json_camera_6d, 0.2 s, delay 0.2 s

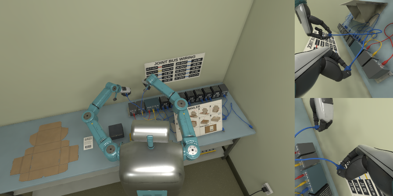R 4 -87 1546, 22 51 83, -59 -60 53, 3, tips 16 34 124, 17 59 125, 6 45 63. L -178 -29 1582, -5 35 93, -95 28 -16, 3, tips 17 -35 124, 17 -60 126, 7 -45 62. Base. Camera 1492, -5 -63 -78
{"right": {"position": [0.004, -0.087, 1.546], "rotation": [-0.775, 0.609, -0.168, -0.591, -0.605, 0.534], "gripper": 0.003, "thumb": [0.016, 0.034, 0.124], "index": [0.017, 0.059, 0.125], "middle": [0.006, 0.045, 0.063]}, "left": {"position": [-0.178, -0.029, 1.582], "rotation": [0.319, 0.892, -0.319, -0.946, 0.281, -0.160], "gripper": 0.003, "thumb": [0.017, -0.035, 0.124], "index": [0.017, -0.060, 0.126], "middle": [0.007, -0.045, 0.062]}, "base": [0.000, 0.000, 0.000]}

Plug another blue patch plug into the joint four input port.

{"right": {"position": [0.003, -0.087, 1.545], "rotation": [-0.775, 0.610, -0.167, -0.591, -0.605, 0.534], "gripper": 0.000, "thumb": [0.017, 0.048, 0.119], "index": [0.019, 0.043, 0.118], "middle": [0.006, 0.044, 0.064]}, "left": {"position": [-0.179, -0.029, 1.581], "rotation": [0.320, 0.892, -0.319, -0.946, 0.282, -0.159], "gripper": 0.000, "thumb": [0.019, -0.052, 0.117], "index": [0.018, -0.042, 0.119], "middle": [0.007, -0.045, 0.062]}, "base": [0.012, -0.060, -0.013]}
